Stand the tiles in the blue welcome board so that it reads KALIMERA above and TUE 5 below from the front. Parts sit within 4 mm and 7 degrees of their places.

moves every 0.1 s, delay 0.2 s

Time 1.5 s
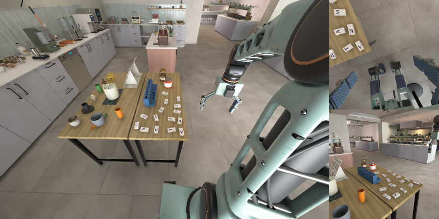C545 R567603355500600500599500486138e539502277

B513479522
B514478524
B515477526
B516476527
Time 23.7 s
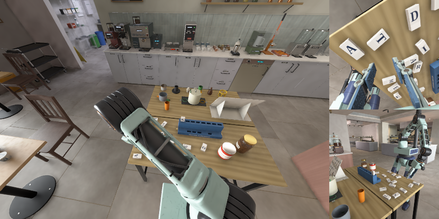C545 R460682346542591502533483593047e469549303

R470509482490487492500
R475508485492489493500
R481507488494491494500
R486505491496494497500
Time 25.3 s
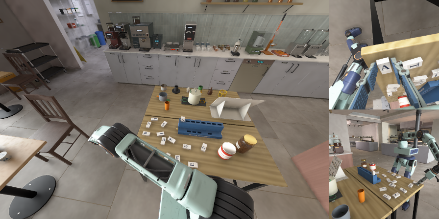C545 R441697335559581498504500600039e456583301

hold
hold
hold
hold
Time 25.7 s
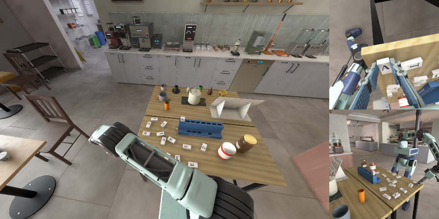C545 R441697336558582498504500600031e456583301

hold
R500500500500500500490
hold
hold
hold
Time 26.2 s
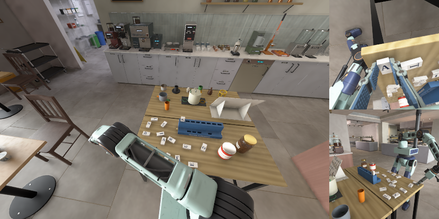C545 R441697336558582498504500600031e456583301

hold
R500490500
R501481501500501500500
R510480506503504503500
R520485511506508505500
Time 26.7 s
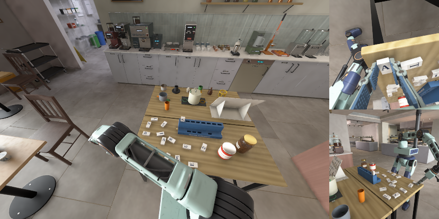C545 R441695335558582498504500600031e457581301

R528485516508511507500
R532485518509513508500
R534485519509514509500
R533486519509514509500
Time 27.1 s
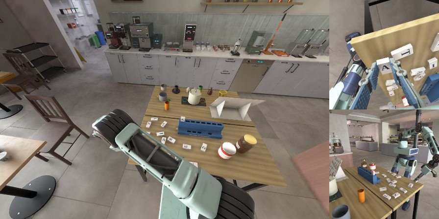C545 R448688340552586499514493599031e461565303

R534487519509514509500
R534487519509514508500
R533487520510514508500
R533488520510513508500
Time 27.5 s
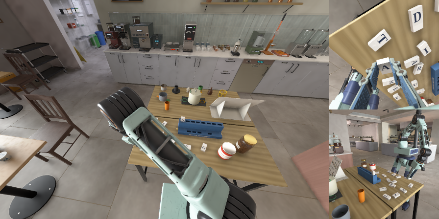C545 R463682348539592502537483591031e471548305

R534488520510513509500
R533487519509513509500
R534487519509514508500
R534487520509514508500
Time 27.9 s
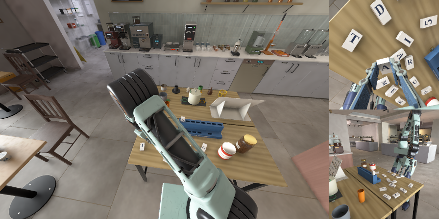C545 R478677357527596510557476578031e481537306

R533488520510513508500
R534487520510514509500
R533487519510514509500
R535487520510514509500
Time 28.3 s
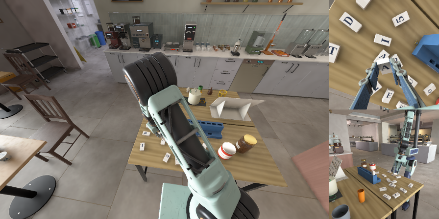C545 R493671365517597519575475561031e491529307

R534488520509513508500
R533488520509513508500
R533488519510513509500
R534487520510514509500
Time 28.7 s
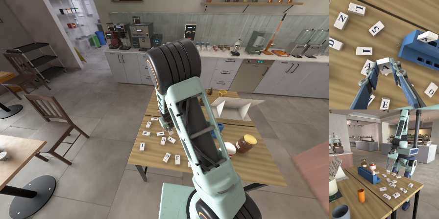C545 R509666374509595531589479540031e503523309

R534487520510514509500
R533487520510513509500
R534487520510514509500
R534488520509513509500
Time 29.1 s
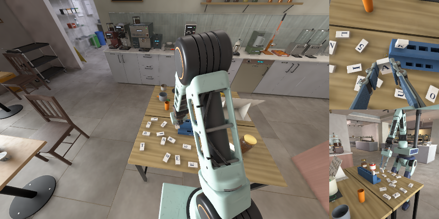C545 R523660382504590544598487518031e517520311

R534490520510513509500
R533493519510513509500
R528503516508511508500
R521512512506509506500
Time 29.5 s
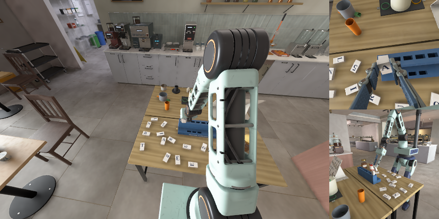C545 R539655391502583556600499496031e533519312

R514513508504506504500
R507508504503503502500
R503503502
hold
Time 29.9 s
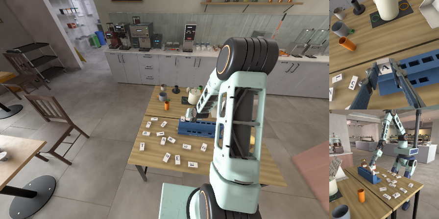C545 R549659396503577563598510483031e543524317

hold
hold
hold
R500505500
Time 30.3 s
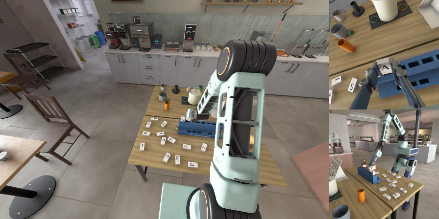C545 R549660397503577564598511482031e543525318

R500510500
R500510500
R500506500
R500502501501500500500
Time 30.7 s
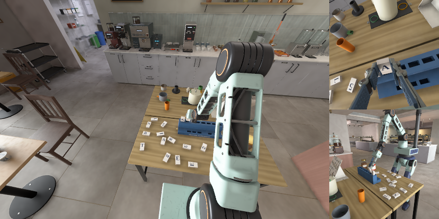C545 R549662397503576564598511483031e543526320

R500502500502500499500
R499503497506500498500
R498505495509499497500
R498507494511499495500
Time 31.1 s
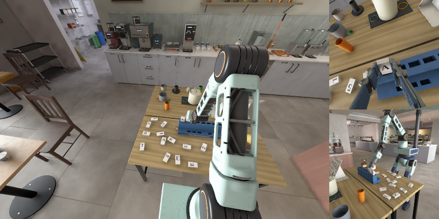C545 R549663397504576565598510483031e543528321

R498508494512500495500
R498509494510500496500
R499509496507500497500
R499505497504500498500
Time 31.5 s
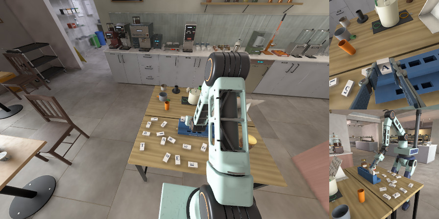C545 R548666395508564577599507485031e539535327

hold
hold
hold
R501501500500500500510
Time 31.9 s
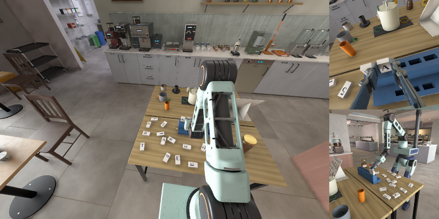C545 R548668393509558581599505486031e537540331

R501501500500500500505
hold
hold
R499497499
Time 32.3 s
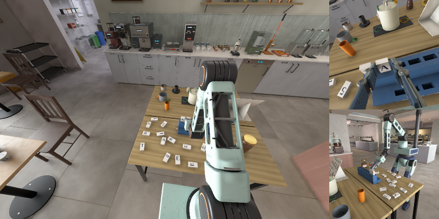C545 R548669393509558581599505486036e538541331

R499492496
R499483493
R500472490
R498474492497502502511
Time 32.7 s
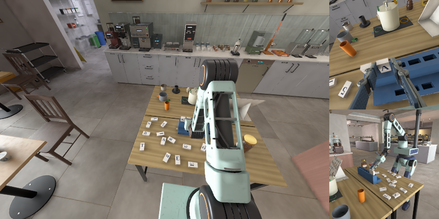C545 R548667393509558581599505486036e538539330

R493487498491505506500
R489499502487507509500
R489501503487507510500
R488501502487507510500
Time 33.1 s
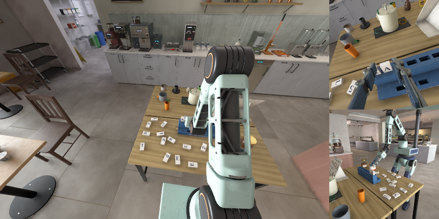C545 R546658390509563577598508482047e537527321

R488502501487508509500
R486505501487508509500
R485508501486508509500
R486510501486508509500
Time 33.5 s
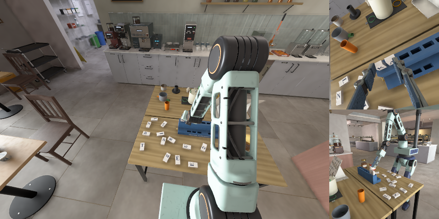C545 R541659391507578562593517468047e536522316

R484512500486508509500
R485514500487509509500
R484515501487509509500
R483515501487509509500
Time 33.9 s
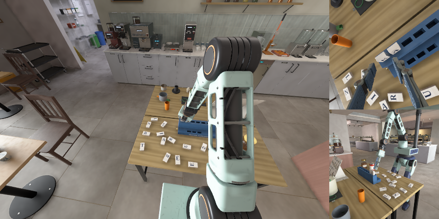C545 R535663391502590544585522453047e533523317

R482515502488510509500
R481514503488510508500
R480513504488510508500
R479511505488510509500
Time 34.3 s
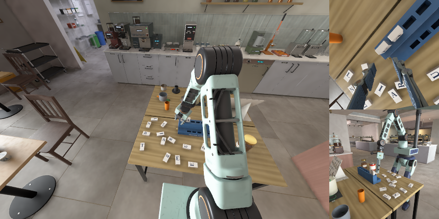C545 R527669392494596527574522437047e530530323

R480511506489511509500
R479511507489511509500
R477511509489511508500
R476511511490512509500
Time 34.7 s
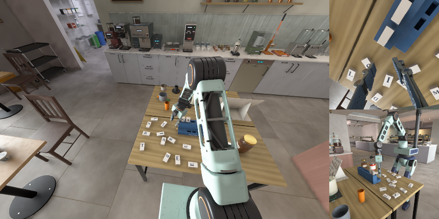C545 R518675394484598511560518422047e527539330

R475511513491513509500
R475510515492513509500
R473510518492513509500
R473510521493514510500
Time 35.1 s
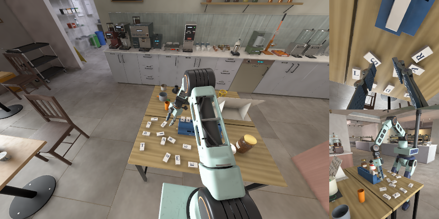C545 R508679399472596499542511410047e526551337

R473510523494514510500
R472510525495514510500
R470510526495514510500
R473508526496513510500
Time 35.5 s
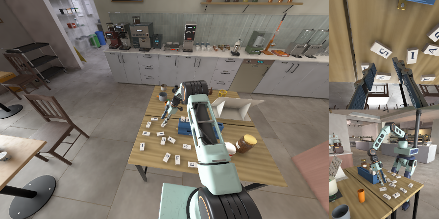C545 R496684408458591495522505403047e527566342

R479506522498511509500
R485504517499508507500
R490503511500505504500
R495502506
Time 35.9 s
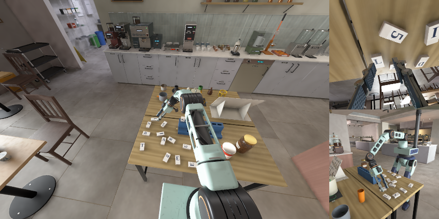C545 R485687418445584498503500400047e528583345

R498500502501501501500
hold
hold
hold
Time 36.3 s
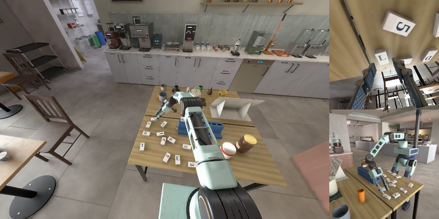C545 R482688421442581500499500400047e528587345

R500510502
R501520503501500500494
R501522501
R500516501501500500492
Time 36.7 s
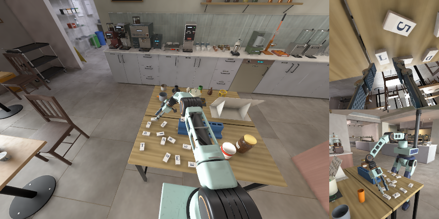C545 R482689422442581501498500400047e528589346

R500509501
R500505500
hold
hold
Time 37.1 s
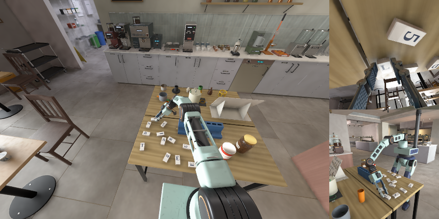C545 R482697422442581501499501400039e528596345

hold
R500500500500500500486
hold
hold
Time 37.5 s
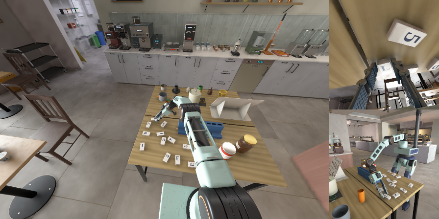C545 R482697422442581502499501400039e528596345

hold
hold
hold
R500500500500500500490
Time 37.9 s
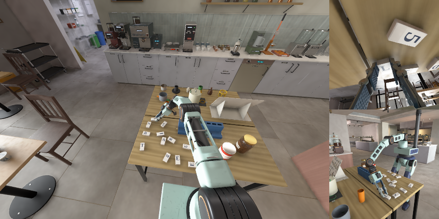C545 R482697422442581502499501400031e528596345

hold
hold
hold
hold
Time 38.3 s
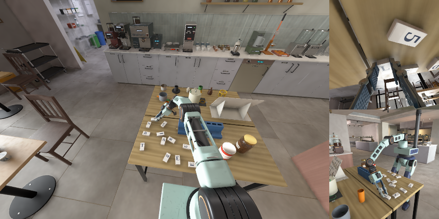C545 R482697422442581502499501400031e528596345

R500490500
R502481499500499499500
R510478496502497495500
R518481492503494491500
R526479489504492488500
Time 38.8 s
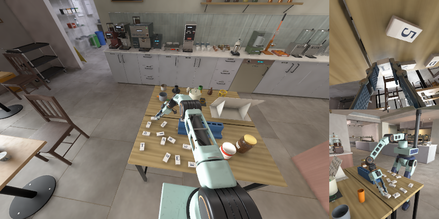C545 R483692422443582501500502400031e528592345

R531477487504490486500
R532475486505490486500
R533474486505489485500
R533474487504489485500
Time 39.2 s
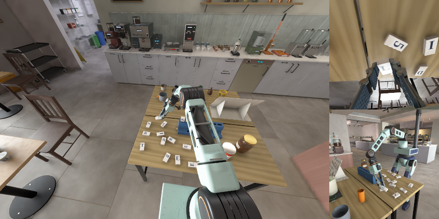C545 R495683417459591501513507401031e526572344

R534472488504488485500
R534470488504488486500e487466483
R533469489504488487500
R533467489505487487500
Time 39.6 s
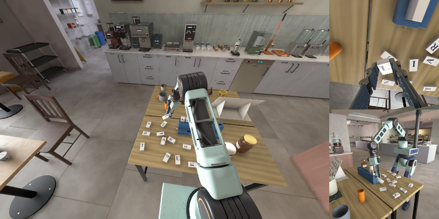C545 R509671411479598503531510405031e522554338

R533465490505487487500
R532464491505487487500
R531464491505486488500
R531466491506486489500
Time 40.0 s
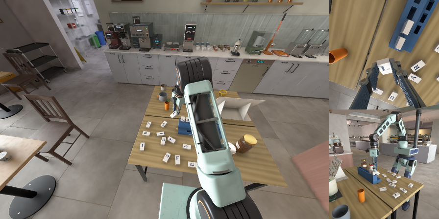C545 R524656406497600509550509414031e519539329

R530469492506486490500
R528476493507485491500
R527484494507485492500
R526491494508485493500
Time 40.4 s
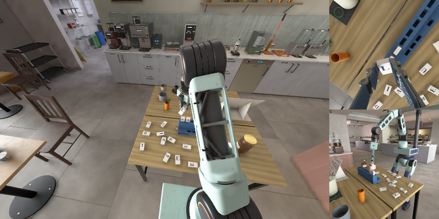C545 R537642402510598519569507428031e519526318

R524496495509485494500
R521500495509485495500
R520503495510485497500
R519507496511486498500
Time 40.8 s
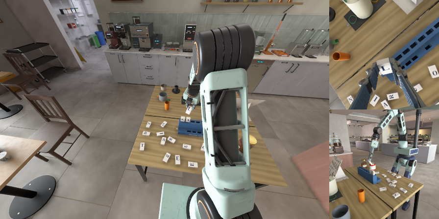C545 R548639399514593535584508447031e524518310

R518512496511486498500
R516524496511487498500
R514533496511489498500
R510535497509491499500
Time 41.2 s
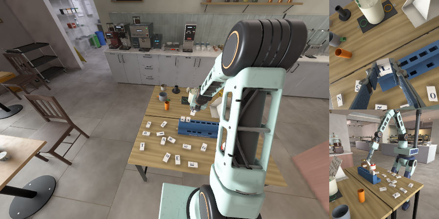C545 R556643398508585552594510468031e538515307

R506531498507493500500
R503521498505496500500
R502512499503498500500
R501506499
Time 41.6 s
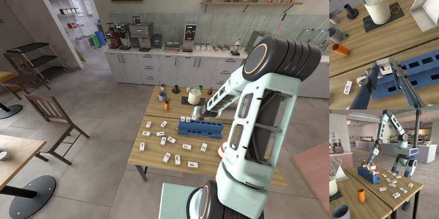C545 R560657396503578562597512481031e558523312

hold
hold
hold
R499505499
R499510499499500500500
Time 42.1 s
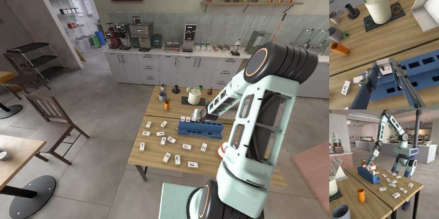C545 R560660396502577564598512482031e561526314

R500509500
R500505501
R501503500501500499500
R501502500503500499500
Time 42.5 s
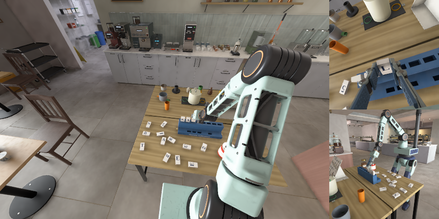C545 R560663396502577563598512482031e561528316

R499503498506499498500
R499504495509499497500
R498506494511500495500
R497508494511500495500
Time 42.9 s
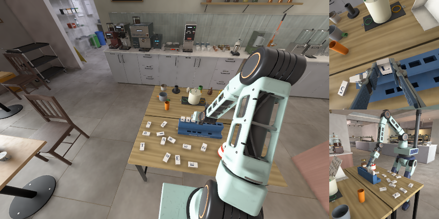C545 R560664396503574567598511483031e561530318

R498509495510500496500
R499509495508500497500
R499505497505500498500
hold
